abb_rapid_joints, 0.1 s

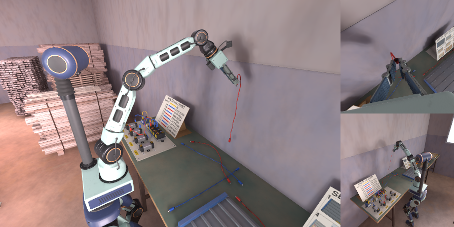R joints -15 25 -47 47 18 70 3, 672 -162 614, 64 -29 -71, -41 -91 0, 12. Torso joints 369. Base. Camera -15 -695 818, 45 78 -43, 86 -50 -2
MoveAbsJ [-14.6,25.0,-47.2,46.7,17.6,69.9,2.9], vmax, fine, tool0;
g_MoveTo 12.4;
Set_torso [368.7];
Set_base [0.0,0.0,0.0];

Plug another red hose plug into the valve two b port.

g_MoveTo 0.0;
Set_base [0.0,-0.2,0.0];
